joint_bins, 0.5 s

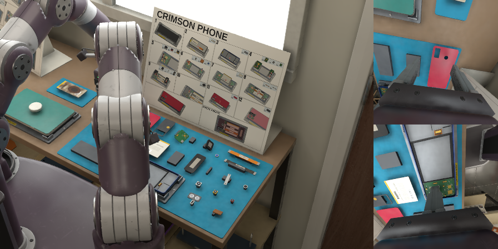R joints -37 41 17 97 1 24 -54, 383 56 33, 0 1 -100, -100 2 0, 0. L joints 3 46 12 83 0 39 -95, 526 217 67, 0 0 -100, 100 -2 0, 78. Torso joints 713. Base. Camera -397 -586 1066, 63 38 -67, 52 -85 1

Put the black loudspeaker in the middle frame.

167 136 117 107 127 154 70 100 128 128 128 129 128 127 128 212 128 128 128 128
